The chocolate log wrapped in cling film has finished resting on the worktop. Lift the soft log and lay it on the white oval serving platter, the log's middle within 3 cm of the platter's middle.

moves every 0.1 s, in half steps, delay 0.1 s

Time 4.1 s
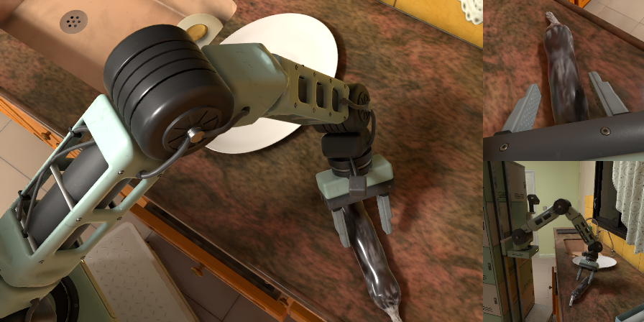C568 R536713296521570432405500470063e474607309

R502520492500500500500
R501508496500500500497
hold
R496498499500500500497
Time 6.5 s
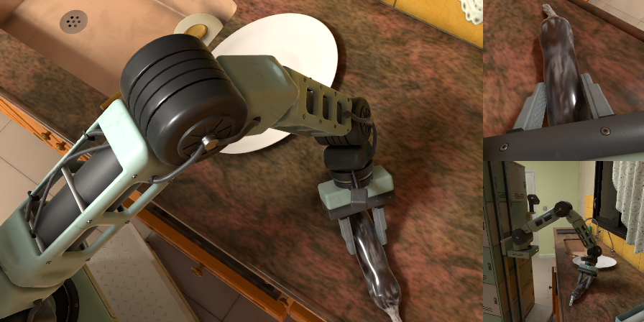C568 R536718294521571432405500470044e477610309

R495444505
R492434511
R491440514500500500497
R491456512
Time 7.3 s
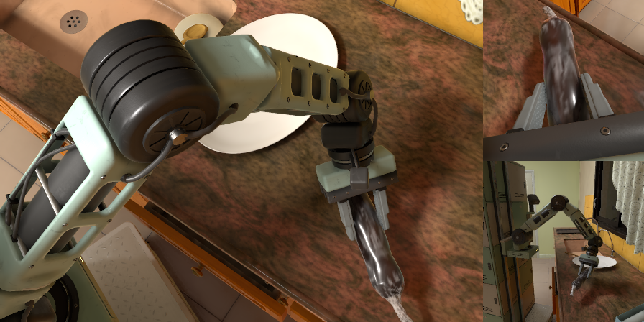C568 R535704297521571433405500470044e471601306

R495494503498498500497
R492492511498494500500
R486490526500486500500
R482488537500478500500
R477484550500470500500
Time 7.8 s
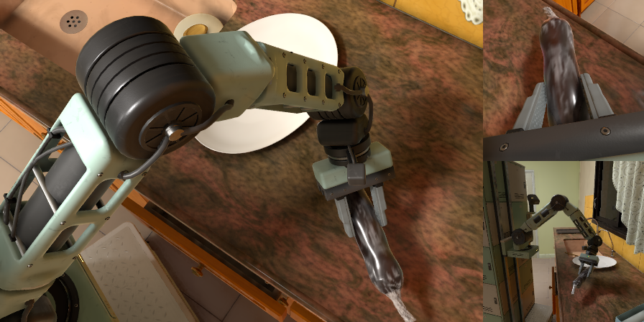C568 R534703299524571433406500466044e469600307

R472482557500464500500
R469480561500460500500
R467482560500458500500
R469486559500458500500
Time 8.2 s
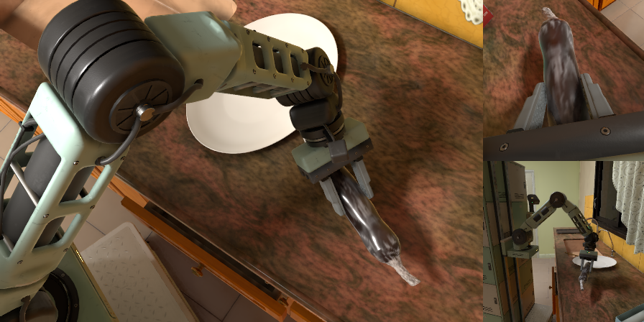C568 R529700310538571441416500446044e462595310

R472490555500458500500
R475492552500458502500
R474492554500458502500
R476492554500458500500
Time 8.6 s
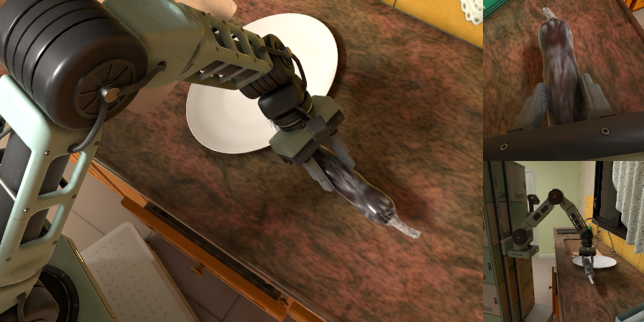C568 R524699321553571454435499424044e455590311

R476494554500458500500e480486498
R476494554500458500500
R476494556500458500500
R474496558500458498500
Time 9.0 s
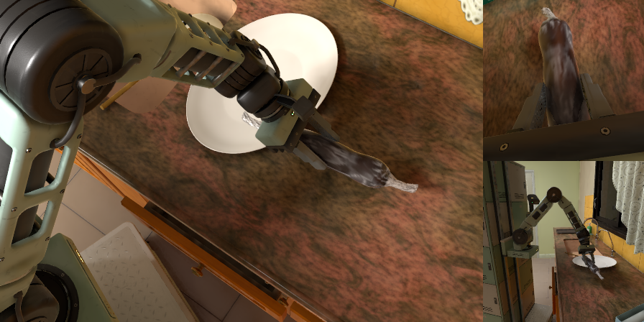C568 R520698331563571470458499409044e450587310

R470496555500458498500
R468496555500458498500
R466496554500458498500
R466498554500460500500
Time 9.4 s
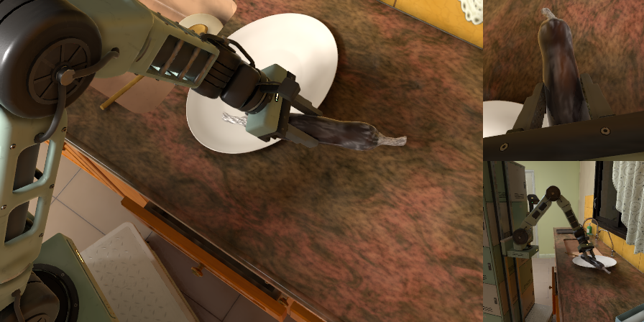C568 R515698342570571489486499401044e446585311

R466500554500458500500
R470500553502458500500
R470502553502458500500
R470502553502460500500
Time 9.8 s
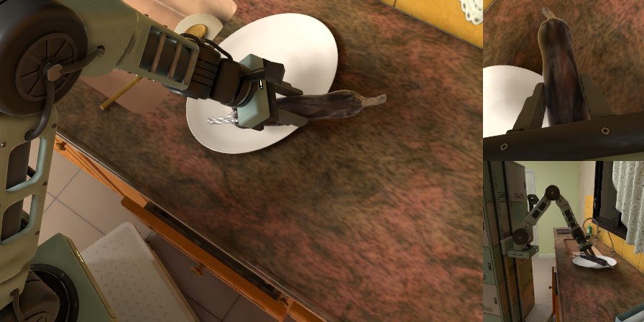C568 R509699353570571509514499401044e444584311

R470504553500458500500
R468506553500458500500
R468508553500458500500
R467510552500458500500
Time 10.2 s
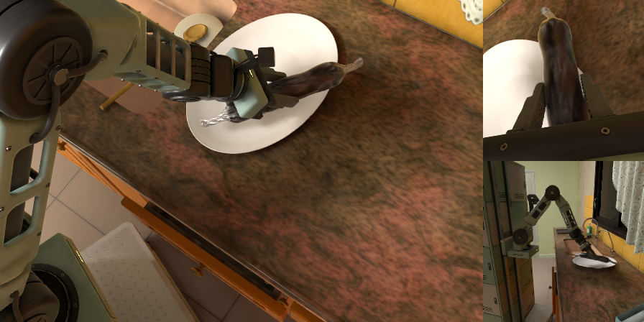C568 R504700364564571528541500409044e446584310

R467516552500458498500
R467524550502460498500
R467532548502464498500
R474540537502472498500
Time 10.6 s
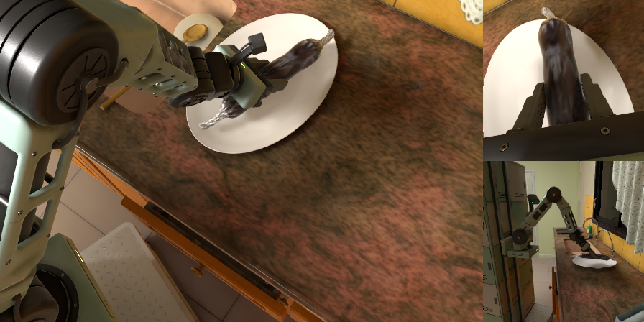C568 R498704374554571545564500423044e451587309

R480546528500480498500
R489542514500490500497
R492534509
R495524503
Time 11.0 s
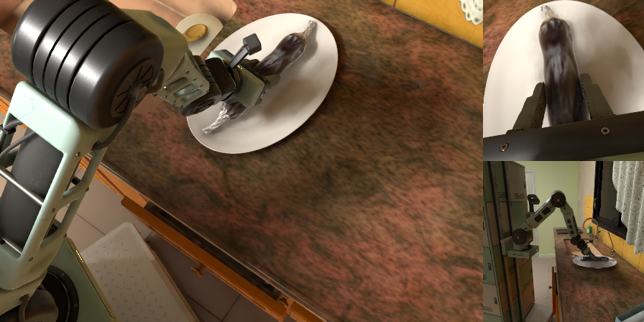C568 R494713380547571553575499434044e459594312

R496516501
R496506499
hold
R498498500
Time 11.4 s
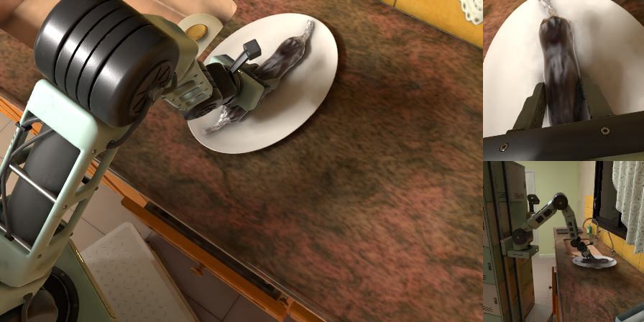C568 R493717380547571553575500434044e461598314

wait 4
R498498500500500500533
hold
hold
hold
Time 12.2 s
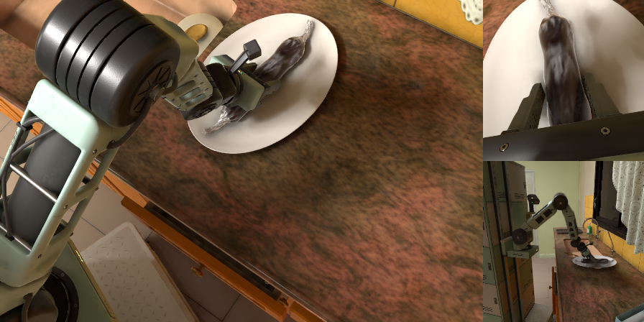C568 R494717381547571553575500434067e461598314

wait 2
R496494497
R495484495
R488466489
R482448480
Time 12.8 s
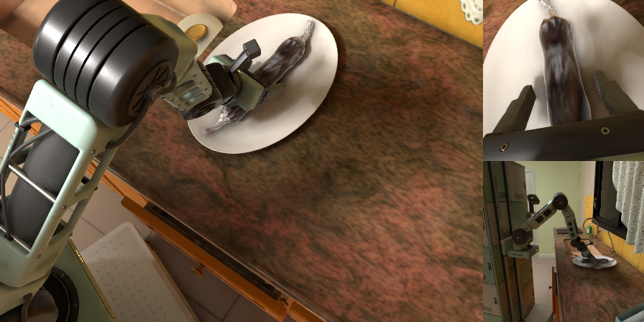C568 R493716380547571553575500434077e461597314

R473428472502500498500
R467416464
R463414462503500496500
R465422462503500496500
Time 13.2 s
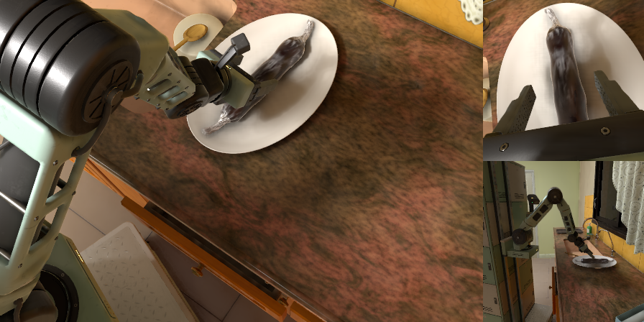C568 R489704375547570554575500434077e453586307

R470440467
R478460477
R486478487
hold
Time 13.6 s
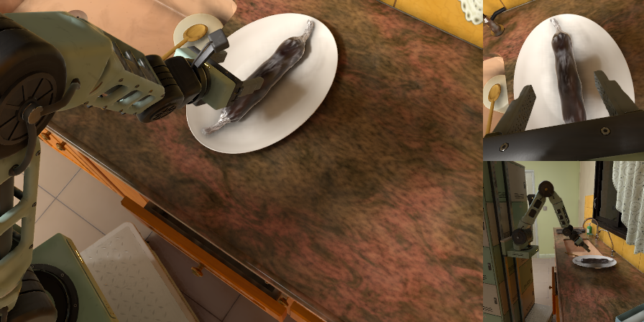C568 R483692369549568554575500434077e443577297

hold
hold
hold
hold
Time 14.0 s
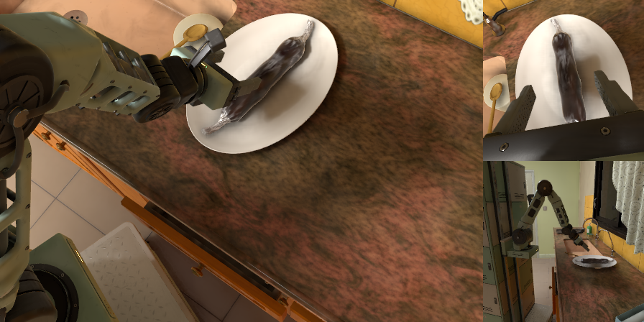C568 R483691369548569554575500434077e442576297

hold
hold
hold
hold
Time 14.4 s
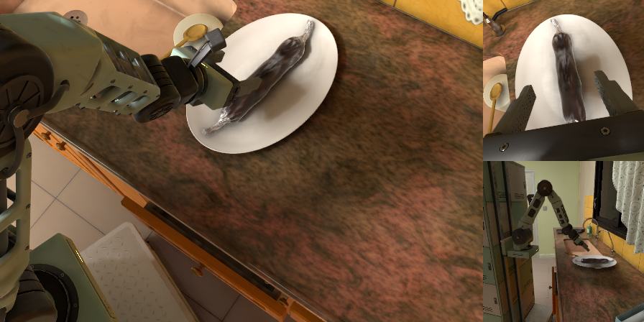C568 R483691369548569554575500434077e442576297

hold
hold
hold
hold
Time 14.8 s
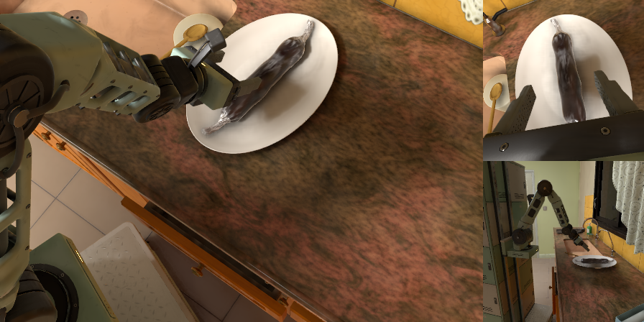C568 R483691369548569554575500434077e442576297

done
